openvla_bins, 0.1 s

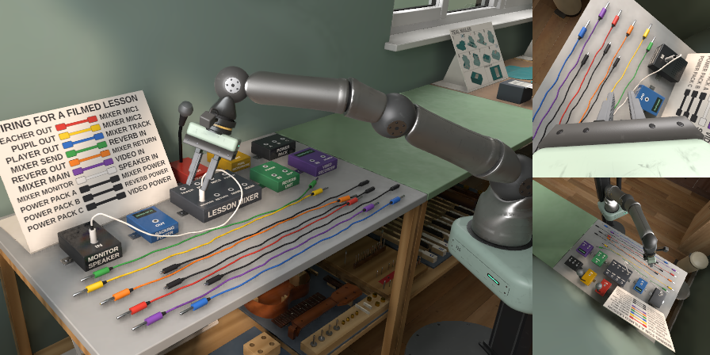R -148 10 1155, -35 92 16, -93 -36 7, 24. Base. Camera 687, 3 -90 -43

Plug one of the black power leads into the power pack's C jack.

126 135 124 117 135 133 55 128 128 128
